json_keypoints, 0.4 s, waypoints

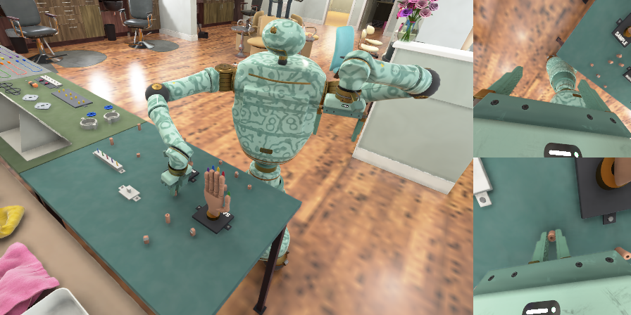R 491 -303 22, -8 -19 -98, -92 38 0, 15. L 391 223 343, 0 1 -100, 0 -100 -1, 110. Base. Camera 1187 72 749, -80 -16 -58, -25 97 7
{"right": {"points": [500.5, -280.2, 139.9, 507.0, -309.3, 22.4, 474.9, -296.0, 22.5]}, "left": {"points": [390.8, 221.8, 463.1, 390.6, 157.5, 342.7, 390.7, 287.5, 343.5]}, "base": [0.0, 0.0, 0.000]}

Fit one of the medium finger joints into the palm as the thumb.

{"right": {"points": [445.8, -267.9, 241.8, 451.3, -296.5, 124.3, 421.5, -284.2, 124.3]}, "left": {"points": [390.9, 221.6, 463.0, 390.7, 157.4, 342.6, 390.8, 287.4, 343.4]}}
